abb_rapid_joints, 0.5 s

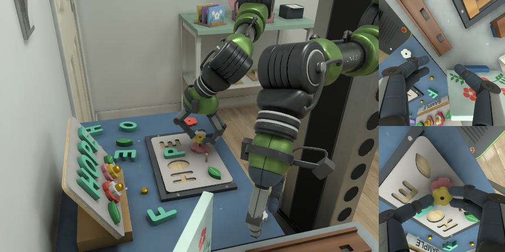R joints -48 0 83 -40 -86 -83, 382 3 801, 0 0 -100, -70 72 0, 24, tips 0 -21 128, 12 19 131, -12 20 130. L joints 17 -9 105 -17 -60 -153, 445 360 881, 0 0 -100, 76 65 0, 45, tips 0 32 145, 12 -31 146, -12 -31 146. Torso joints 738. Base. Camera 709 667 1268, -35 -79 -50, -91 41 0
T_ROB_R: MoveAbsJ [-47.5,-0.1,82.8,-40.1,-86.5,-82.8], vmax, fine, tool0;
T_ROB_R: g_MoveTo 23.7;
T_ROB_R: Set_thumb [0.0,-21.4,128.3];
T_ROB_R: Set_index [11.5,19.2,130.6];
T_ROB_R: Set_middle [-11.5,19.6,130.1];
T_ROB_L: MoveAbsJ [16.8,-8.9,105.3,-17.0,-59.8,-152.8], vmax, fine, tool0;
T_ROB_L: g_MoveTo 45.4;
T_ROB_L: Set_thumb [0.0,31.7,145.1];
T_ROB_L: Set_index [11.5,-31.0,146.5];
T_ROB_L: Set_middle [-11.5,-30.5,146.2];
Set_torso [738.4];
Set_base [0.0,0.0,0.0];

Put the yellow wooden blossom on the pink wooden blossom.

T_ROB_R: MoveAbsJ [-47.5,0.4,80.1,-40.2,-84.7,-81.4], vmax, fine, tool0;
T_ROB_R: g_MoveTo 8.7;
T_ROB_R: Set_thumb [0.0,-18.1,127.2];
T_ROB_R: Set_index [11.5,16.0,129.3];
T_ROB_R: Set_middle [-11.5,17.3,128.9];
T_ROB_L: g_MoveTo 46.0;
T_ROB_L: Set_thumb [0.0,31.8,145.1];
T_ROB_L: Set_index [11.5,-30.7,146.5];
T_ROB_L: Set_middle [-11.5,-30.9,146.3];
Set_base [0.1,-0.1,0.0];
